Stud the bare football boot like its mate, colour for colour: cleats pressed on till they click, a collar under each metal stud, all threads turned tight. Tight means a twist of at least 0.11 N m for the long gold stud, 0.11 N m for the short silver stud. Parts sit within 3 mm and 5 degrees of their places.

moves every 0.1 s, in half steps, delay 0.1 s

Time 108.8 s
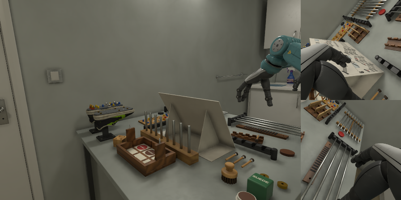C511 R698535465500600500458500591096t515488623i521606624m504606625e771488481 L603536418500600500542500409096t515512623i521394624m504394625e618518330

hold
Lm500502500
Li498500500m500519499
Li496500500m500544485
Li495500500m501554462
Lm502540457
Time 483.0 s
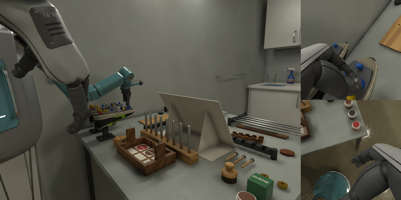C511 R461509313442565548571570492096t515488623i521606624m504606625e414478250 L459556514500600500535500406004t515467625i516441626m507455563e410529451

L500502500500508500500
L500502500500544500500e454504506
L502502500500582500500
L500502500500604500500
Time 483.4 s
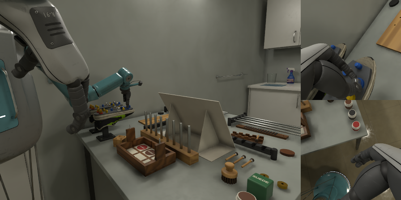C511 R461509313442565548571570492096t515488623i521606624m504606625e414478250 L459556514500600500523500403004t515467625i516441626m507455563e407529451

L500502500500610500500
L502502500500610500500
L502502500498608500500
L500502500498608498500
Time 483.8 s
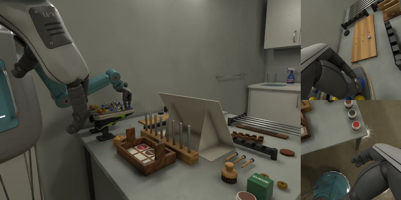C511 R461508313442565548571570492096t515488623i521606624m504606625e414478250 L459556514499600500449500414004t515467625i516441625m507455563e389527454

L500502500500608498500
L500502500500608500500
L500502500500610500500
L500502500498610500500
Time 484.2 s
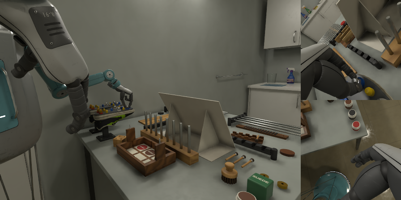C511 R461508312442565548571570492096t515488623i521606624m504606625e414478250 L459556514499600500403499474004t516467625i516441626m507455563e383516463

L502502500498602500500
L502502500500566500500
L500500498500528500500
hold
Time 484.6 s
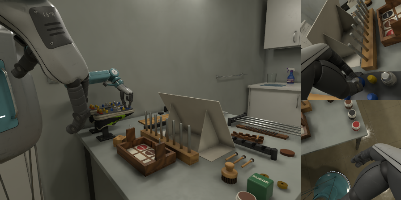C511 R461509313442565548571570492096t515488623i521606624m504606625e414478250 L459556514500600500408500539004t517467625i516441625m507455563e395506471

hold
hold
hold
L502502500
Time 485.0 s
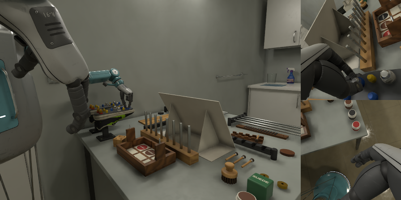C511 R461508313442565548571570492096t515488623i521606624m504606625e414478250 L459556514500600500409500542004t516467625i516441625m507455563e396506472

L502504498
hold
hold
Lt500488497i502510497
Lt500496499i501503499
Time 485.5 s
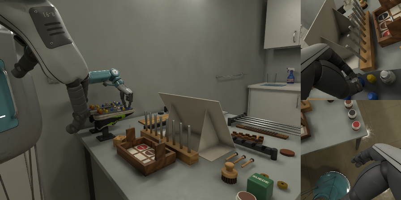C511 R461508313442565548571569492096t515488623i521606624m504606625e414478250 L459556514500600500409500542004t516467625i516441625m507455563e396506472

Lt500501500i500499500
L500504500
Lt500501500i499498500
Lt500502500i499497500
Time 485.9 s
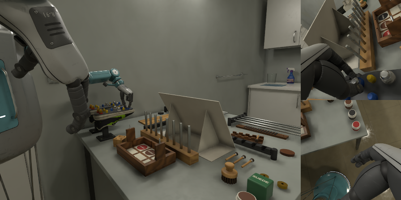C511 R461509313442565548571570492096t515488623i521606624m504606625e414478250 L459557514500600500409500542007t516469625i516440626m507455563e396506471

Lt500505500i499494500m500500502
Lt500504499i500495500
Lt499502499m500501507
Lm500501504
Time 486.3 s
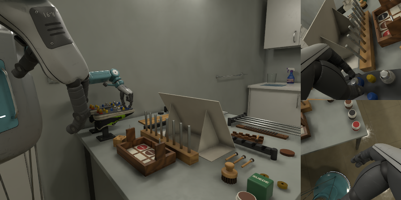C511 R461508313442565548571570492096t515488623i521606624m504606625e414478250 L459557514500600500409500542014t516473625i515434626m507455564e396506471

L500496500i500499500m500501507
L500480500m500500505
L500464500500498500500m499500505
L500460500500486500500
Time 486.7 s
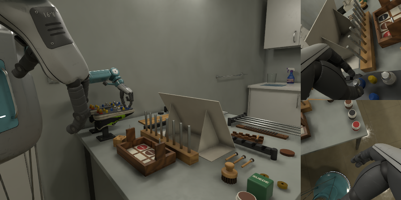C511 R461508313442565548571570492096t515488623i521606624m504606625e414478250 L459554514500600500409500541013t515473624i515433626m507457572e396505472

L498466502500474500500
L498472502500468500500
L498474504500466500500
L498476504500466500500
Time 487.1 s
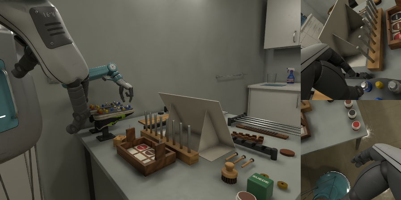C511 R461508313442565548571570492096t515488623i521606624m504606625e414478250 L459547514500600500403500524014t515473624i515433626m506457574e391506471

L500476504500466498500
L500474506500470498500
L499476506500474500500
L498484504500484500500
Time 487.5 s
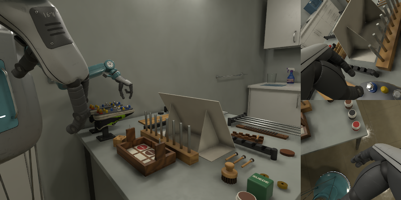C511 R461508313442565548571570492096t515488623i521606624m504606625e414478250 L459542515500600500400500501014t515473624i515433626m506457574e386507470

hold
hold
hold
B500503499
B499512495
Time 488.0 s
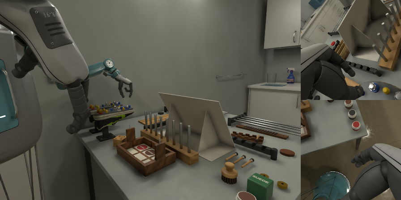C511 R461508313442565548571570492096t515488623i521606624m504606625e414478250 L459540516500600500400500496014t515473624i515433626m506457574e385507470

B498524491
B498536486
B498547482
B498555479
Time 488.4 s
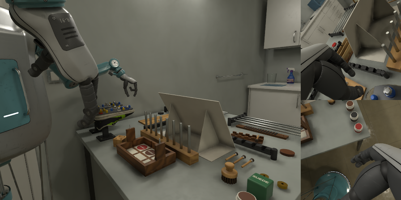C511 R463508321443565550571569490096t515488623i521606624m504606625e414478258 L468540524500600500400500500014t515473624i515433626m506457574e391507478

B497560477
B497562476
B497563476
B498560477
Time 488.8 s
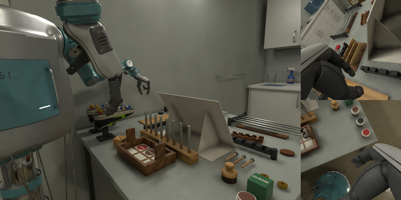C511 R470508339447565554570569485096t515488623i521606624m504606625e416478279 L489540541500600500400500507014t515473624i515433626m506457574e408507500

B498555479
B498547481
B498537485
B498526490
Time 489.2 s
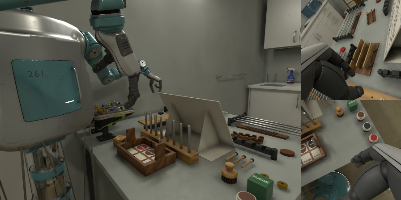C511 R478509355450565557569570480096t515488623i521606624m504606625e420478299 L509541555500600500401500513014t515473624i515433626m506457574e427507520

B499513495
hold
hold
hold
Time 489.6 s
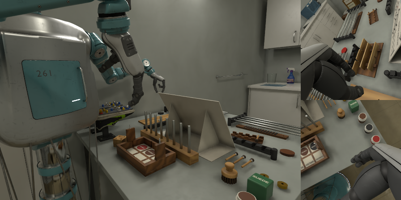C511 R479509358451565558569570479096t515488623i521606624m504606625e421478304 L513541558500600500401500515014t515473624i515433626m506457574e432507526

hold
hold
hold
hold
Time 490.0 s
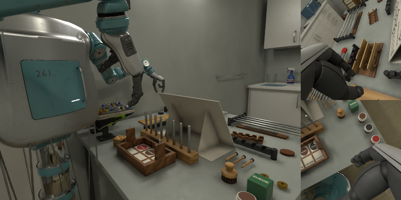C511 R479508357451565558569570479096t515488623i521606624m504606625e421478304 L513541558500600500401500514014t515473624i515433626m506457574e432507525

L498520502500494500500
L499542506500484500500
L497556508500468500500
L497560506500456500500
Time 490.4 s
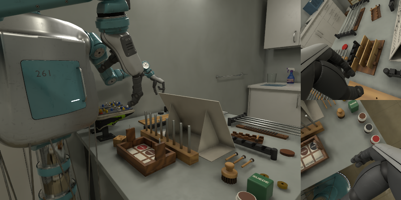C511 R479509357451565558569570479096t515488623i521606624m504606625e421478304 L513546559500600500400500506014t515473624i515433626m506457574e431509524

L496562504500448500500
L498560504500446500500
L498560504500446500500
L499560506500446500500
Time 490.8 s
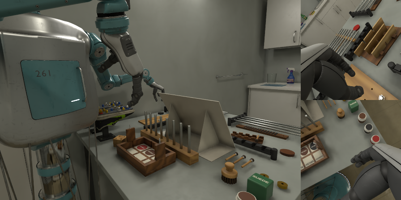C511 R479508357451565558569570479096t515488623i521606624m504606625e421478304 L512559560500600500405500470014t515473624i515433626m506457574e428517519

L499560506502446500500
L498558504502446500500
L496560504500446500500
L497560506500446500500
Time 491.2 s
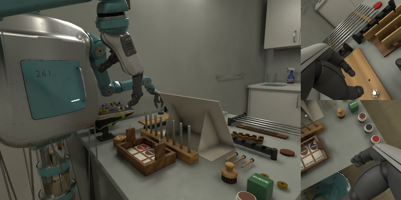C511 R479508357451565558569570479096t515488623i521606624m504606625e421478304 L512571561500600500424500436014t515473624i515433626m506457574e429525511

L499562506500448500500
L497562506500452500500
L497556506502466500500
L497546506502480500500
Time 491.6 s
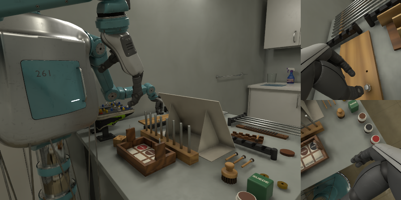C511 R479509357451565558569570479096t515488623i521606624m504606625e421478304 L511584562500600499451499413014t515473624i515433626m506457574e436532503

L498528504
hold
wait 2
L498500500
hold
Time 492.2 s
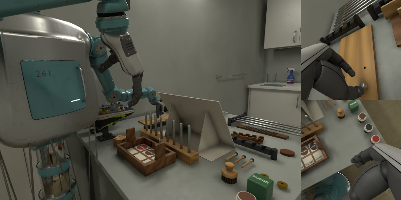C511 R479509357451565558569570479096t515488623i521606624m504606625e421478304 L511589563500600500456500410014t515473624i515433626m506457574e439533500

L496498500
hold
hold
hold
L502512500
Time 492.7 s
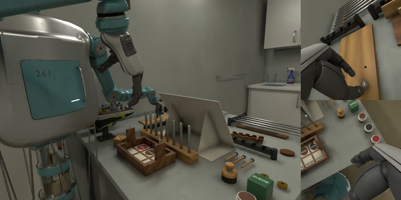C511 R479509357451565558569570479096t515488623i521606624m504606625e421478304 L510589563500600500456500410014t515473624i515433626m506457574e439533500

L502522500
L502526500
L502524500
L500520500
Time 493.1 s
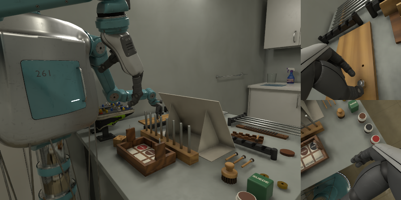C511 R479509357451565558569570479096t515488623i521606624m504606625e421478304 L511592563500600500456500410014t515473624i515433626m506457574e440534500

L500516500
L500510500
L500506500
L500504500
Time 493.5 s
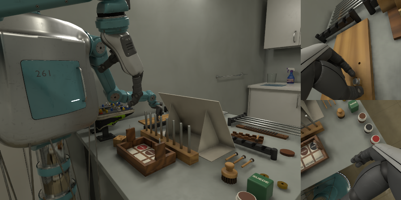C511 R479508357451565558569570479096t515488623i521606624m504606625e421478304 L511596563500600500456500410014t515473624i515433626m506457574e441534500

hold
hold
Lt500498500i500503500
Lt500495500i500506500
hold
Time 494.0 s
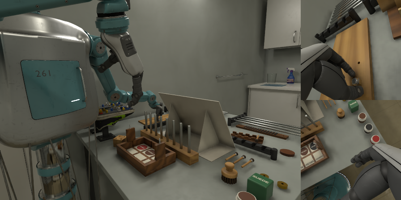C511 R479509357451565558569570479096t515488623i521606624m504606625e421478304 L511596563500600500456500410012t515472624i515434626m506457574e441534499

L500500500t500496500i500506500
Lt500496500i501506500
Lt500496500i501506500
Lt500498499i500504498
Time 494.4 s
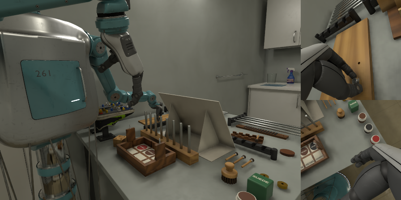C511 R479508357451565558569570479096t515488623i521606624m504606625e421478304 L511596563500600500456500410005t515468625i516440626m506457574e441534499

Lt501493498i501508497m500500498
Lt501487496i502512495m501500497
Lt501486496i502512496
Lt501486496i502513496m500500497
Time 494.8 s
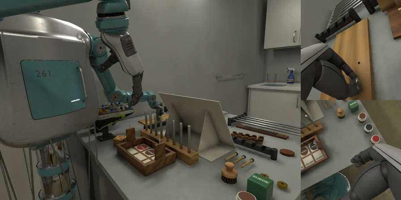C511 R479509357451565558569570479096t515488623i521606624m504606625e421478304 L511596563500600500456500410004t515468624i516442625m506456572e441534499

Lm500500497
Lm500500497
Lm500500497
hold
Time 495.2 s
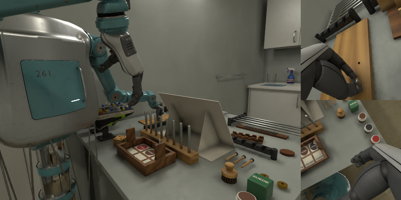C511 R479508357451565558569570479096t515488623i521606624m504606625e421478304 L511596563500600500456500410004t515468624i516442626m507456568e441534499

Lm500500497
hold
Lm500500497
L502500500
hold
Lt502486496m500499498
hold
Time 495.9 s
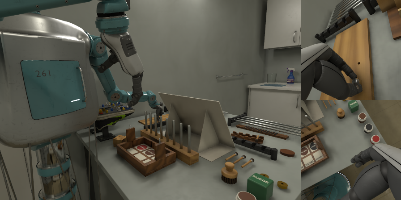C511 R479509357451565558569570479096t515488623i521606624m504606625e421478304 L511596563500600500456500410004t515468624i516442626m507456564e441534499

hold
L500496500
L500490500
L500484500
L500480500
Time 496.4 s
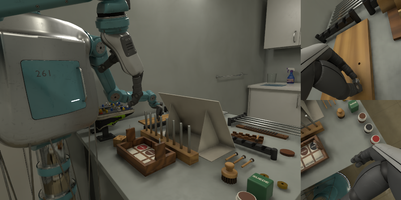C511 R479509357451565558569570479096t515488623i521606624m504606625e421478304 L511595563500600500456500410004t515468624i516442626m507455562e441534500

L500466500
L498450500500498500500
L496430504500488500500
L495414506500478502500
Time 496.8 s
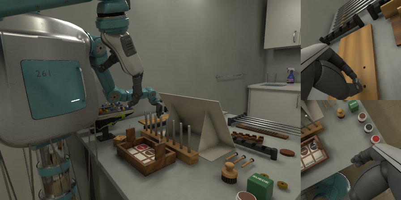C511 R479509357451565558569570479096t515488623i521606624m504606625e421478304 L511588563501600500456500410004t515468624i516442626m507455562e439533500

L497400506500470502500
L495394506500464500500
L495392508500462500500
L495394508498464500500
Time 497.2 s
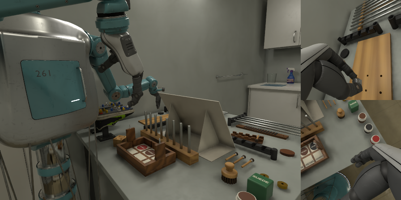C511 R479509357451565558569570479096t515488623i521606624m504606625e421478304 L510568564500600500475500403004t515468624i516442626m507455562e442532502

L495400508498468502500
L495412506500472502500
L497428506500480500500e524474524
L496446504500490500500
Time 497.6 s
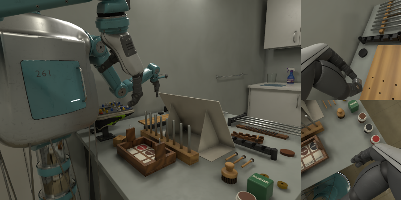C511 R479509357451565558569570479096t515488623i521606624m504606625e421478304 L508548566500600500498500400004t515468624i516442626m507455562e450527506

L498470504
hold
hold
hold
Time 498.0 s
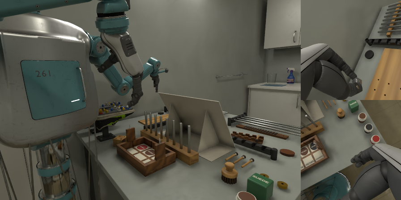C511 R479508357451565558569570479096t515488623i521606624m504606625e421479304 L508540566500600500503500400004t515468624i516442626m507455562e452525509

hold
B500497501
B501488505
B502476510
B503463515
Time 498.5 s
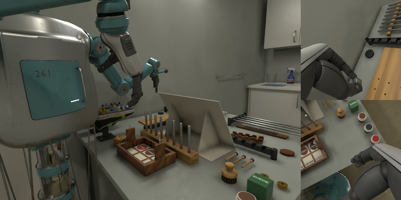C511 R479508357451566557569570480096t515488623i521606624m504606625e421479303 L506541566500600500503500400004t515468624i516442626m507455562e450525507

B503453519
L498496496 B504445522
B505440524
B506437525
